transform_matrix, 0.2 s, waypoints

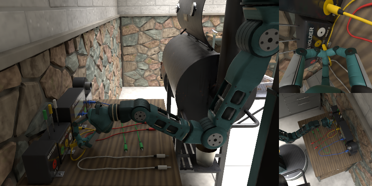R 651 -22 922, 73 8 -68, -68 27 -69, 0, tips 0 -4 135, 9 5 138, -9 5 138. Base. Camera 492 626 1354, -8 -93 -37, -100 9 -2
matrix: -0.130 -0.676 0.725 0.651 -0.959 0.271 0.081 -0.022 -0.251 -0.685 -0.684 0.922; gripper: 0.000; thumb: 0.000 -0.004 0.135; index: 0.009 0.005 0.138; middle: -0.009 0.005 0.138
base: 0.000 0.000 0.000

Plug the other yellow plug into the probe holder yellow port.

matrix: -0.130 -0.675 0.726 0.650 -0.959 0.271 0.080 -0.022 -0.251 -0.686 -0.683 0.922; gripper: 0.026; thumb: 0.000 0.015 0.116; index: -0.021 -0.013 0.101; middle: 0.021 -0.012 0.102
